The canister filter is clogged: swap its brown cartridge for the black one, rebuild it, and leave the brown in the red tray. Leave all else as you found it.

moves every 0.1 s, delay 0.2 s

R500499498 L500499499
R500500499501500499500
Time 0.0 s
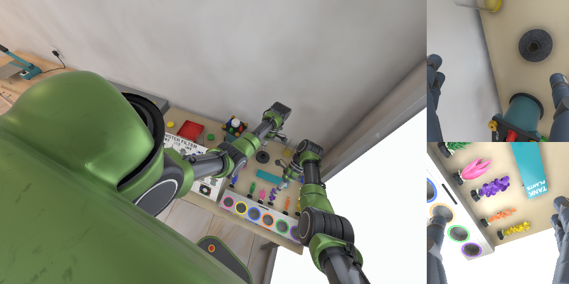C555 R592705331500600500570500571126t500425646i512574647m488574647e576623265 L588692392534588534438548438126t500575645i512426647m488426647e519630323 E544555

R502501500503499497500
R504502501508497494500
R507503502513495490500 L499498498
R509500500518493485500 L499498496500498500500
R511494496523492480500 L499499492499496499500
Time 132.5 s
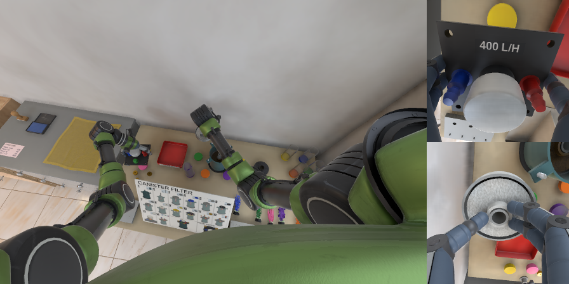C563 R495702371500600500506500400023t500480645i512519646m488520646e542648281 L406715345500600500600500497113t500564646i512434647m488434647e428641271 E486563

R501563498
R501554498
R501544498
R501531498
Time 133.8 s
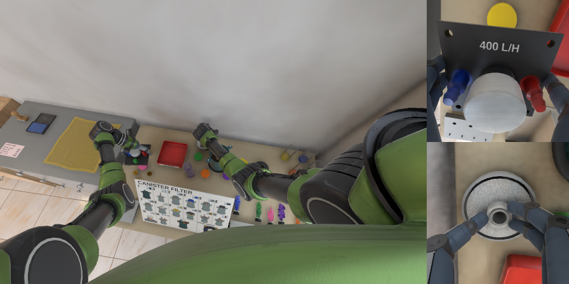C563 R494734372500600500506500400025t500478645i512520646m488520646e538645286 L406715346500600500600500497113t500564646i512434647m488434647e428641272 E486563

R502498499t500498500i500502500m500503500
R502492499i500502500
R501483499
R501467499
R501453498t500499500i500501500
R501440498
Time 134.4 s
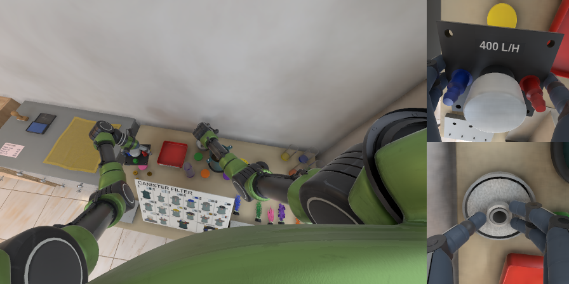C563 R494731372500600500506500400028t500477645i512522646m488523646e540646284 L406715345500600500600500497113t500564646i512434647m488434647e428641271 E486563

R502433497i500501500
R507431491t500499500i500501500
R512434484
R522444471
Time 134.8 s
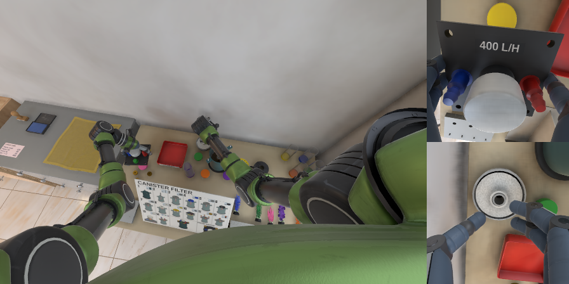C563 R494713371500600501506501400030t500476645i512523646m488523646e542648280 L406715346500600500600500497113t500564646i512434647m488434647e428641271 E486563

R530457459
R538473449
R541486444
R540494445
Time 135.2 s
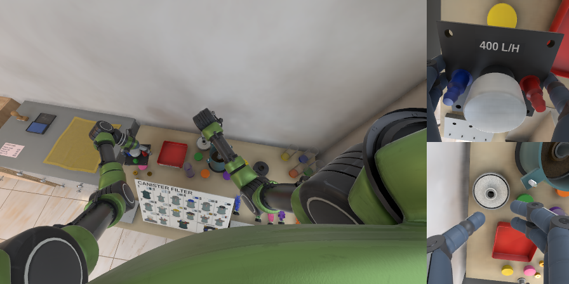C563 R499697364500600501506501400031t500476645i512523647m488523646e547650273 L406715345500600500600500497113t500564646i512434647m488434647e428641271 E486563

R537498450
R529502462
R521505473
R512505485
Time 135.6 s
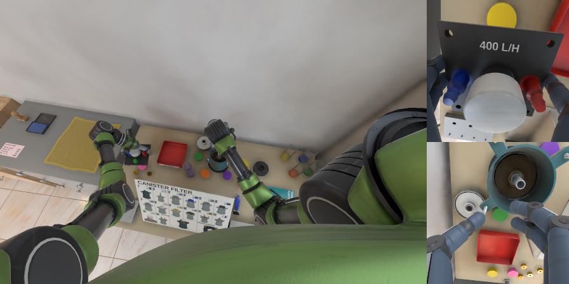C563 R512693346500600501506501400031t500476645i512523647m488523646e559652254 L406715346500600500600500497113t500564646i512434647m488434647e428641272 E486563

R506503492
hold
hold
hold
